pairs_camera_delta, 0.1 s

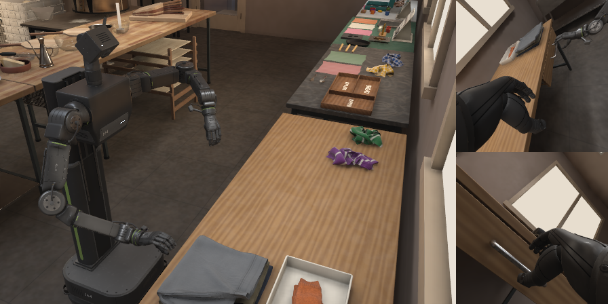R -221 368 1537, 77 64 -3, 50 -63 -60, 49, tips 12 8 104, 18 70 105, 4 70 105, -11 70 102, -23 71 92. L -84 -50 1834, -2 87 49, -30 -48 83, 44, tips 13 -11 105, 18 -68 106, 3 -68 106, -11 -68 102, -23 -70 92. Base. Camera 1836, 1 -87 -49

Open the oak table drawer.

R: position x=+6 y=+3 z=+0 rotation rx=+0.0 ry=+0.0 rz=+0.1 grip=+1 thumb thumb_x=+0 thumb_y=+0 thumb_z=+0 index index_x=+0 index_y=-1 index_z=+0 middle middle_x=-1 middle_y=+1 middle_z=+0 ring ring_x=+0 ring_y=+0 ring_z=+0 little little_x=+0 little_y=+0 little_z=+0 | L: position x=+0 y=+0 z=+0 grip=+1 thumb thumb_x=+0 thumb_y=+0 thumb_z=+0 index index_x=+0 index_y=+0 index_z=+0 middle middle_x=+1 middle_y=+1 middle_z=-1 ring ring_x=+0 ring_y=+0 ring_z=+0 little little_x=+0 little_y=+0 little_z=+0 | base forward=+0 left=+0 turn_left=+0.0
